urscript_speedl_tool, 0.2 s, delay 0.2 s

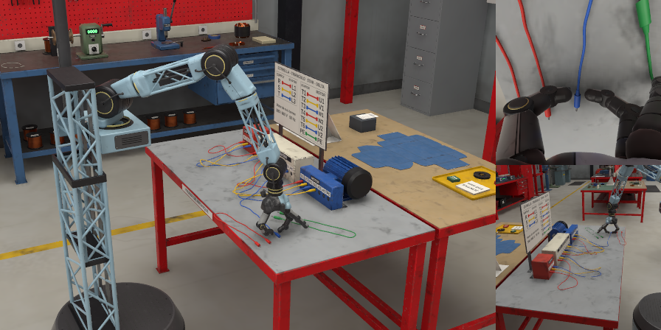R 113 1214 2264, 2 100 1, 89 -3 46, 20, tips 0 -23 158, 30 125 157, 0 21 160, -30 125 157. Camera 1222, 0 38 93, 100 0 0

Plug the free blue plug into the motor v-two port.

speedl(in_tool([0.002, 0.000, 0.003, 0.00, 0.00, 0.00]), a=5)
rq_move(221)
set_thumb([0.000, 0.000, 0.000])
set_index([0.000, 0.000, 0.000])
set_middle([0.000, -0.007, 0.001])
set_ring([0.000, 0.000, 0.000])
